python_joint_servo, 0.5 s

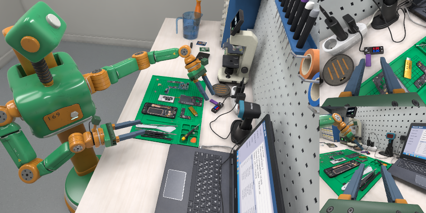R joints 40 2 -60 110 -137 38 -1, 311 227 852, 18 98 -10, 98 -18 0, 42. L joints 108 107 -86 59 -80 70 -37, 289 602 808, 66 16 -73, 25 -97 1, 39. Torso joints 585. Camera 833 9 1514, -61 36 -70, 54 84 -3
right.servo_j([0.695, 0.036, -1.047, 1.915, -2.384, 0.667, -0.019])
right.gripper.move(0.042)
left.servo_j([1.879, 1.869, -1.502, 1.029, -1.400, 1.224, -0.649])
left.gripper.move(0.039)
torso.move(0.585)

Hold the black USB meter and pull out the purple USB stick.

left.servo_j([1.899, 1.846, -1.568, 0.947, -1.335, 1.186, -0.732])
left.gripper.move(0.034)
